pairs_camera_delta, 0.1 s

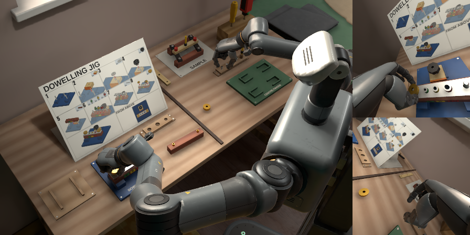R 189 -212 1628, -1 65 76, -91 -32 26, 14, tips 17 25 123, 25 67 125, 6 44 75, -13 40 67. L -206 172 1347, -2 65 76, 91 32 -25, 11, tips 16 -27 123, 25 -65 125, 6 -44 64, -13 -42 57. Base. Camera 1226, 1 -65 -76

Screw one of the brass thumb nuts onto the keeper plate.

R: position x=+0 y=+0 z=+0 grip=-1 thumb thumb_x=+0 thumb_y=-1 thumb_z=+0 index index_x=+0 index_y=+0 index_z=+0 middle middle_x=+0 middle_y=+0 middle_z=+0 ring ring_x=+0 ring_y=+0 ring_z=+0 | L: position x=+0 y=+0 z=+2 rotation rx=-0.2 ry=+13.1 rz=+14.6 grip=-11 thumb thumb_x=+3 thumb_y=-12 thumb_z=-3 index index_x=-1 index_y=+13 index_z=-4 middle middle_x=+0 middle_y=+0 middle_z=+0 ring ring_x=+0 ring_y=+1 ring_z=+0 | base forward=+0 left=+0 turn_left=+0.0
